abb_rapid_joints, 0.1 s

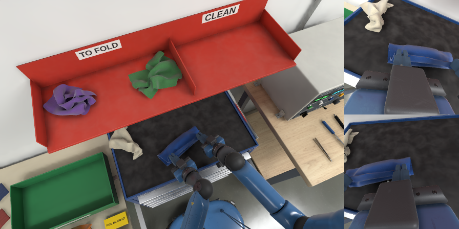R joints -20 -14 110 -5 -38 6, 516 -73 62, 82 23 -53, 28 -96 0, 4. L joints -42 -13 109 -51 -67 66, 468 85 63, 82 24 -53, 28 -96 0, 4. Torso joints 841. Base. Camera 238 157 991, 42 -14 -90, -37 -93 -2
T_ROB_R: MoveAbsJ [-19.7,-13.9,109.8,-5.1,-37.8,5.9], vmax, fine, tool0;
T_ROB_R: g_MoveTo 3.7;
T_ROB_L: MoveAbsJ [-41.6,-12.8,109.2,-51.3,-66.9,66.0], vmax, fine, tool0;
T_ROB_L: g_MoveTo 3.9;
Set_torso [840.9];
Set_base [0.0,0.0,0.0];

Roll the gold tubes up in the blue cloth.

T_ROB_R: MoveAbsJ [-19.7,-14.7,110.0,-5.2,-37.2,6.1], vmax, fine, tool0;
T_ROB_R: g_MoveTo 3.8;
T_ROB_L: MoveAbsJ [-42.3,-13.2,109.0,-51.7,-67.1,67.1], vmax, fine, tool0;
T_ROB_L: g_MoveTo 3.8;
